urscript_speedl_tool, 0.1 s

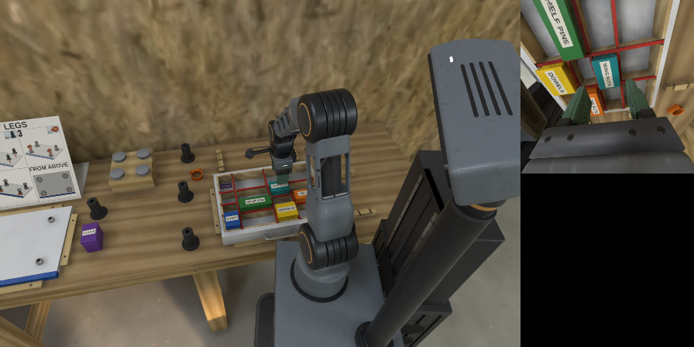R 60 825 780, 0 100 1, -20 -1 98, 57. Base. Camera 957, -1 73 69, 100 1 0

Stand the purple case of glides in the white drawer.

speedl(in_tool([0.000, 0.000, 0.000, 0.00, 0.00, 0.00]), a=5)
rq_move(102)
set_base([0.023, 0.000, 0.12])
